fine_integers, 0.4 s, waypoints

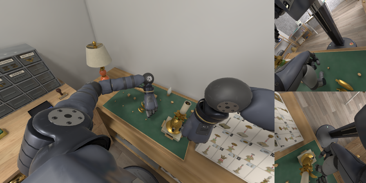R 383 -1 245, 55 30 -78, -67 -39 -63, 12, tips 15 28 125, 15 66 126, 7 44 74, -10 40 66, -21 39 59. L 421 214 69, 0 -7 -100, 71 70 -5, 13, tips 17 -27 106, 18 -67 108, 6 -43 74, -10 -40 66, -21 -39 59. Base. Camera 113 51 612, 55 44 -71, 63 -78 0
38252,-84,24498,-21833,12585,-4615,1187,1467,2787,12451,1506,6566,12595,650,4383,7437,-984,3998,6595,-2109,3900,5947,42055,21396,6866,12075,28725,-946,1313,1713,-2685,10643,1756,-6668,10785,649,-4328,7425,-965,-4045,6600,-2135,-3905,5934,0,0,0

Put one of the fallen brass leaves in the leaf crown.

38249,-100,24490,-21833,12583,-4615,1244,1473,2762,12446,1505,6529,12593,644,4376,7403,-987,3997,6602,-2165,3906,5884,42459,23391,6542,18114,25167,-695,1349,1705,-2670,10643,1758,-6669,10780,650,-4330,7437,-971,-4037,6539,-2067,-3917,5873,0,0,0
